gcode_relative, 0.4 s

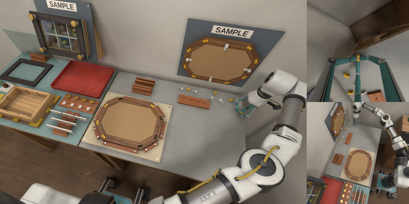R 704 -607 866, 12 0 -99, -56 83 -7, 5, tips 0 -8 199, 8 5 199, -8 5 199. Base. Camera 186 -238 1583, 53 13 -84, 25 -97 1

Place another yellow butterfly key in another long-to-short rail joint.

G91 G1 X-4.9 Y31.7 Z26.5 A0.1 B0.1 C2.1 S0.0
M100 (index) 0.0 -1.0 -0.5
